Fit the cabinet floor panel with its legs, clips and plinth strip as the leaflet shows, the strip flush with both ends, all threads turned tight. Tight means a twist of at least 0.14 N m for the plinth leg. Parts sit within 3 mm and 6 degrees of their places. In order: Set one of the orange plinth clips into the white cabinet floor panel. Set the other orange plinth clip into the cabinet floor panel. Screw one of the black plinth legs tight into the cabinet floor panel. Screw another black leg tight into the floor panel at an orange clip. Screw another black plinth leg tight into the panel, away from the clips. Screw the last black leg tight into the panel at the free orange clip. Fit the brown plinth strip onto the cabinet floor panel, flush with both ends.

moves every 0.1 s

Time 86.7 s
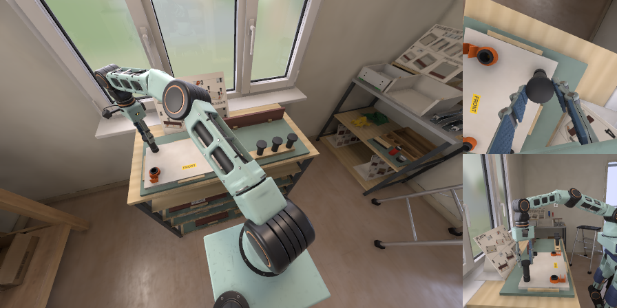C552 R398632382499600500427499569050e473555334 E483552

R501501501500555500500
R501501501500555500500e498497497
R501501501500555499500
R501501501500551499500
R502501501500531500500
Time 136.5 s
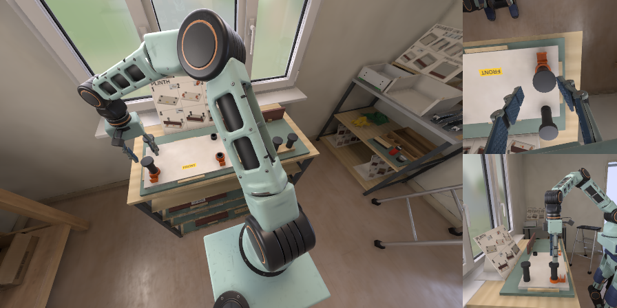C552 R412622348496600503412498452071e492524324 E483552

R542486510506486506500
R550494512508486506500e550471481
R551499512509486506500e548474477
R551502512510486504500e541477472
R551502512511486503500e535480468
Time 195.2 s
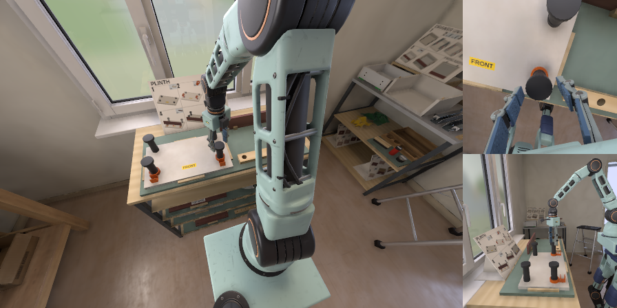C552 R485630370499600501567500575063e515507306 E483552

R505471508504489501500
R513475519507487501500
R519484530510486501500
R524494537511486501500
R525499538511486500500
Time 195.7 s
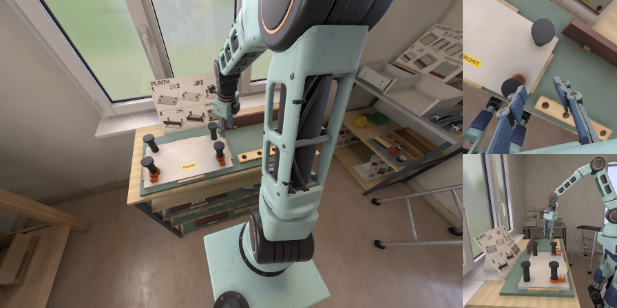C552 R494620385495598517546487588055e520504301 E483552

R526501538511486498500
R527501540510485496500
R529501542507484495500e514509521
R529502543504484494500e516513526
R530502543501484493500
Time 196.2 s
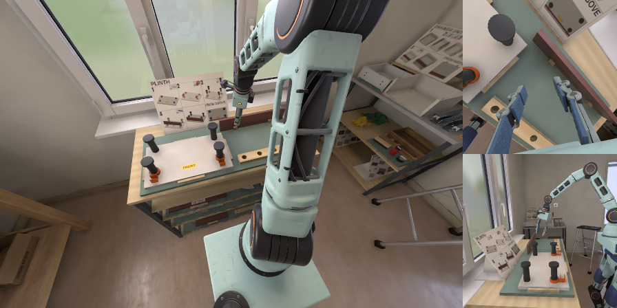C552 R510621407496596528517473595055e527509311 E483552

R529502543498484493500
R528502541494485494500
R527502539492485495500
R524501538491485496500
R523501537490486497500
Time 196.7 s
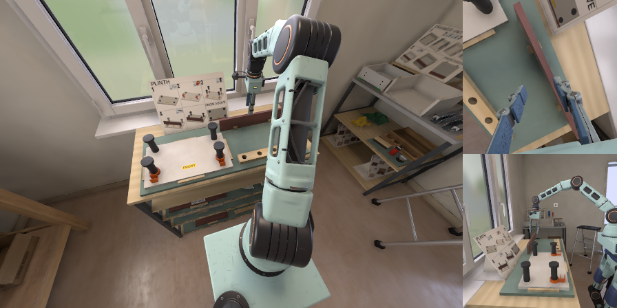C552 R525622429499599512486488598055e534527333 E483552

R521504532491488498500
R517508526493490499500
R511509518495492500500
R506511511497494500500
R503508505
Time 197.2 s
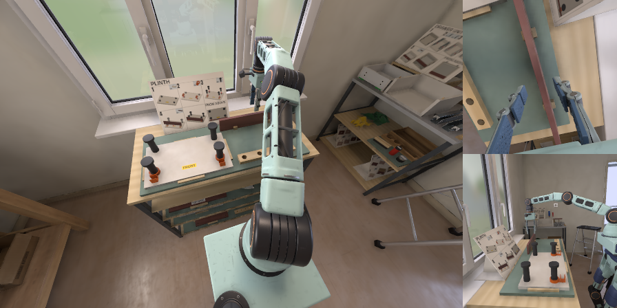C552 R532627439499600500470499595055e534554350 E483552

R501503502500499499500
hold
hold
R499501500501500500485
R500505500
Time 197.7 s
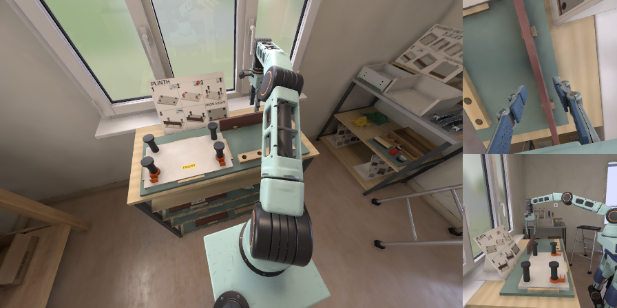C552 R532628439500600501470499595052e533555351 E483552

R500510500
R500519500
R501525500
R501528500
R501527500
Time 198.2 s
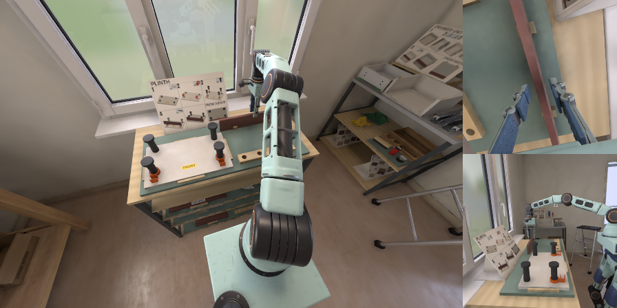C552 R532640439500600501470499595040e534556351 E483552

R500522500
R500514500500501500500
R500506500
hold
hold
R500500500500500500467
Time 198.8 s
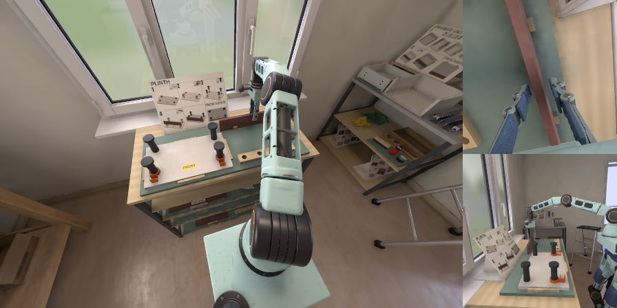C552 R533645439500600501471499596040e534559352 E483552

hold
hold
hold
hold
hold
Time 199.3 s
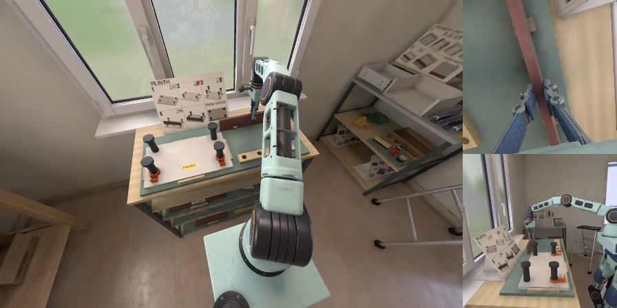C552 R533645439500600501471499596016e534559352 E483552

hold
hold
R500493500
R500484500
R500470499
R501458496
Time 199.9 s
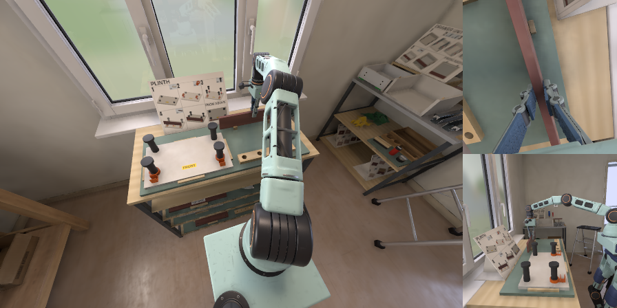C552 R533639439500600500471499596016e534556351 E483552

R503451490e506473488
R505450482
R506451474
R503454469
R491463464
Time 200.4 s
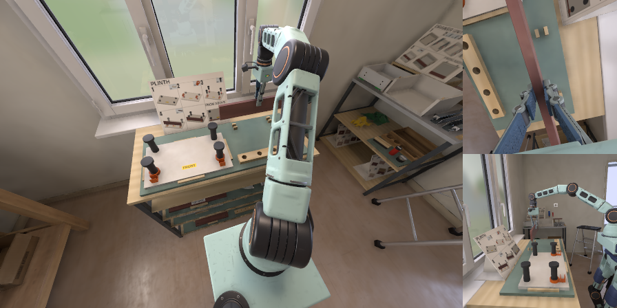C552 R534613428500600501471498596016e537535339 E483552

R479474461
R467485460
R461492461
R459496462
R460497463
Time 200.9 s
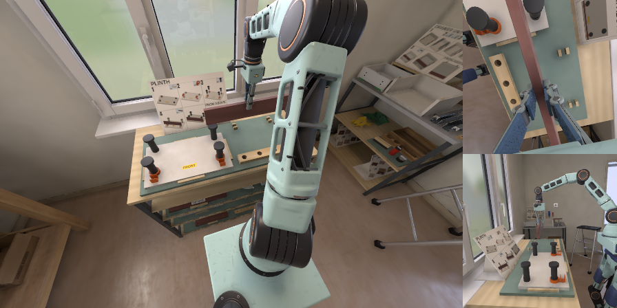C552 R517605407500600502471499596016e531516321 E483552

R461497463e490482475
R460496462
R460496463
R459497462
R459497462
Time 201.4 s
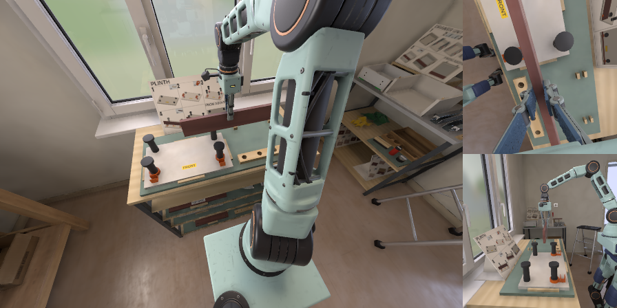C552 R495604386500600501471499596016e524507307 E483552

R461496463
R461496464
R460497464
R460497463
R460497463
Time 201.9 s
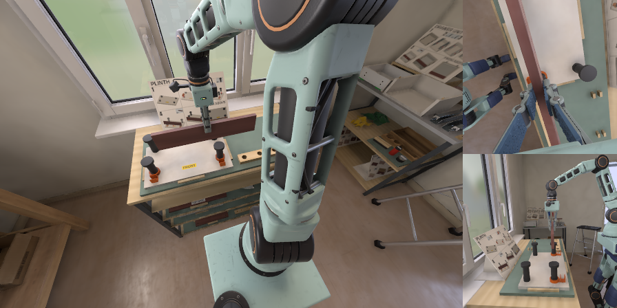C552 R472603366500600501471499596016e518502296 E483552

R460502464
R462509465
R466521468e492502505
R472532474
R482539483
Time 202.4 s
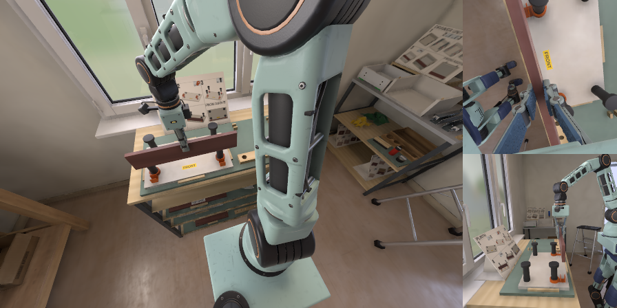C552 R453612348500600501471499596016e513503296 E483552

R489540490
R496530496
R499518499
R501508499
hold
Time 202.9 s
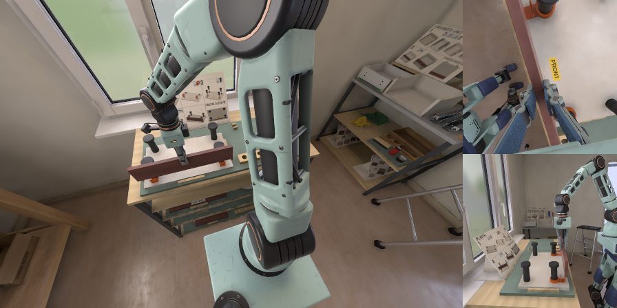C552 R450627345499600500470499595016e509506303 E483552

hold
R500498501
hold
R500502505
R500505509
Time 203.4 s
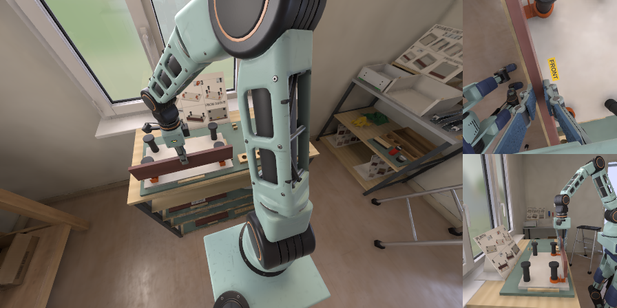C552 R450628346499600500470499595016e509506304 E483552

R499508508500500501500
R499509505501500501500
R500509502
R500509500
R501511500
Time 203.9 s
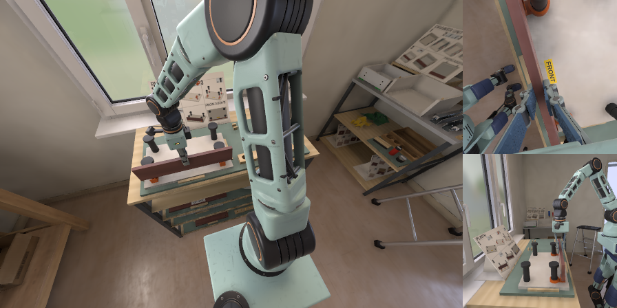C552 R449634348498600501470498596016e507509307 E483552

R500513500
R500512500
R500510500
R500505499
hold
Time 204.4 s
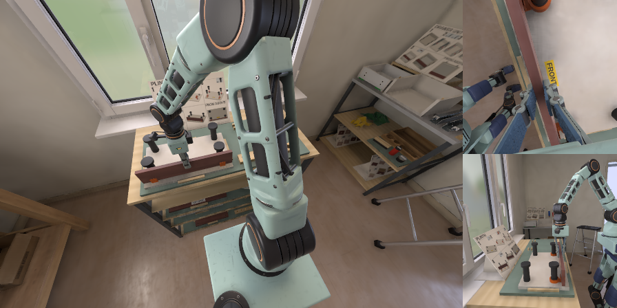C552 R449639348498600501470498596016e505511310 E483552

hold
hold
R500500500500500500534
hold
R501500500
hold
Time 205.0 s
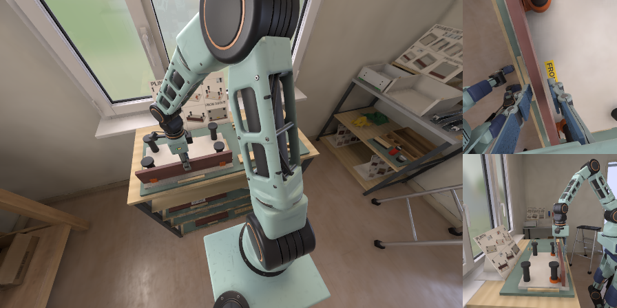C552 R449639348498600501470498595041e505511310 E483552

hold
hold
hold
Re496500497
Re490498490
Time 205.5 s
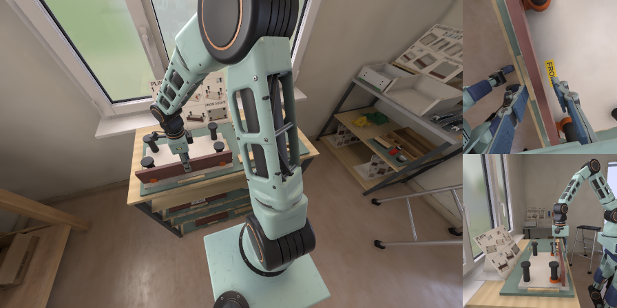C552 R449639348498600501470499596050e504511310 E483552

Re486497487
Re485497487
Re485498486
Re486499487
Re486500488
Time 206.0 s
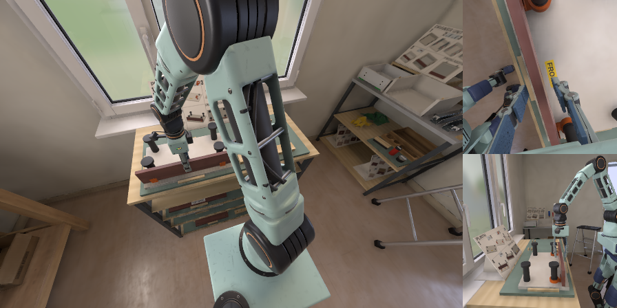C552 R449639348498600501470499595050e497509303 E483552

Re486500487
Re486501487
Re486501488
Re486501488
R500497501500501500520e490500489
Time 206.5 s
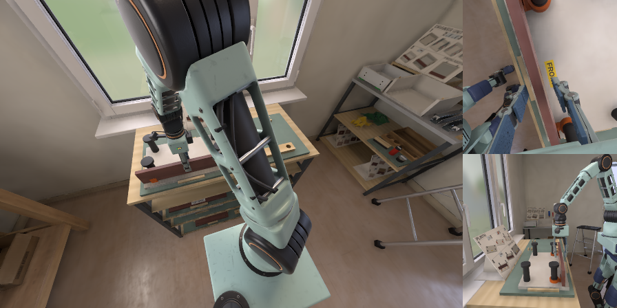C552 R449639348498600501470498595050e489509296 E483552

R500491500e498498492
R500481500500500500500
R500470500
R502463498503500503500
R506460494508500507500
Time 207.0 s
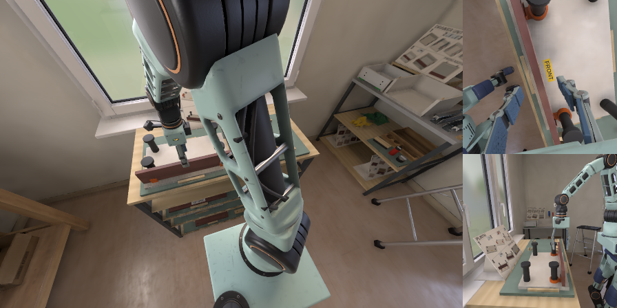C552 R450625348495600505471494595070e495505289 E483552

R509464490511500509500
R509469489512500511500
R508475491512500511500
R508478491511500509500
R506483493508500507500
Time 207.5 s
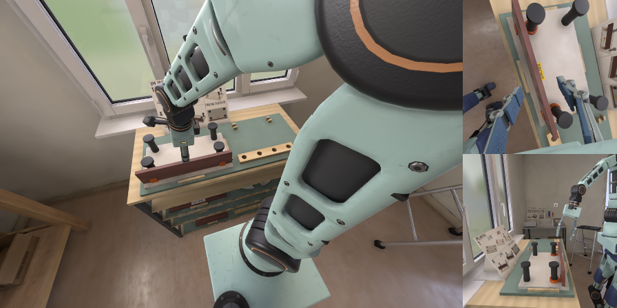C552 R455609342476593527475467591070e522498271 E483552

R504489496505500505500
R502494498503500503500
hold
hold
hold
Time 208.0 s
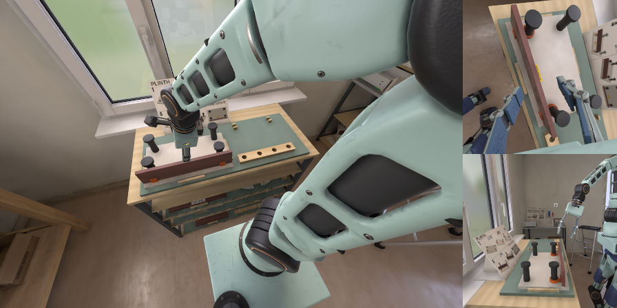C552 R456607341472591530476463590070e529498267 E483552

hold
hold
hold
hold
hold
